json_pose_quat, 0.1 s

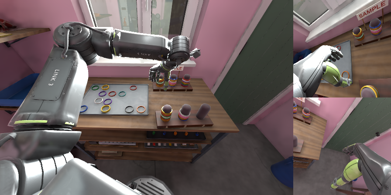R 450 -385 355, 0 0 -100, 100 0 0, 96, tips 15 -12 123, 21 106 124, 4 106 125, -13 107 122, -28 104 102. L 521 128 212, 0 0 -100, -71 -71 0, 74, tips 15 -2 125, 21 -91 125, 4 -92 125, -12 -92 121, -27 -92 108. Base. Head 23 43. Camera 98 30 511, 67 29 -68, 39 -92 0
{"right": {"position": [0.450, -0.385, 0.355], "rotation": [0.002, -0.707, -0.707, 0.000], "gripper": 0.096, "thumb": [0.015, -0.012, 0.123], "index": [0.021, 0.106, 0.124], "middle": [0.004, 0.106, 0.125], "ring": [-0.013, 0.107, 0.122], "little": [-0.028, 0.104, 0.102]}, "left": {"position": [0.521, 0.128, 0.212], "rotation": [0.002, 0.924, -0.383, -0.002], "gripper": 0.074, "thumb": [0.015, -0.002, 0.125], "index": [0.021, -0.091, 0.125], "middle": [0.004, -0.092, 0.125], "ring": [-0.012, -0.092, 0.121], "little": [-0.027, -0.092, 0.108]}, "base": [0.000, 0.000, 0.000], "head": [0.399, 0.751]}

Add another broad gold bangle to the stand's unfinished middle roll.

{"right": {"position": [0.450, -0.385, 0.354]}, "left": {"position": [0.527, 0.184, 0.210], "rotation": [0.002, 0.932, -0.362, -0.003], "thumb": [0.016, -0.001, 0.125], "index": [0.021, -0.092, 0.125], "little": [-0.027, -0.093, 0.108]}}
